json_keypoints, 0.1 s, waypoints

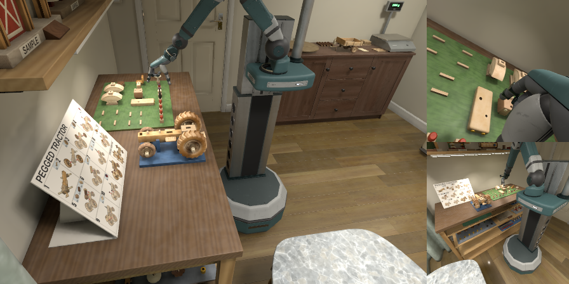R -70 -563 997, 8 -3 -100, -36 -93 0, 71, tips 15 -12 123, 16 104 124, 6 44 74. Base. Camera 1232 -546 1560, -79 18 -59, 19 98 4
{"arm": {"points": [-79.4, -559.6, 1117.0, -53.9, -520.8, 997.4, -86.7, -605.7, 997.4], "thumb": [15.2, -12.3, 122.7], "index": [15.6, 103.6, 124.5], "middle": [6.2, 43.6, 74.4]}, "base": [0.0, 0.0, 0.000]}

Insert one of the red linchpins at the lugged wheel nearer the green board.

{"arm": {"points": [-79.7, -560.1, 1116.7, -53.9, -520.9, 997.1, -87.0, -606.6, 997.2], "thumb": [15.1, -11.8, 123.6], "index": [16.3, 104.8, 124.5], "middle": [6.2, 43.6, 73.8]}, "base": [-0.5, 0.0, -0.001]}
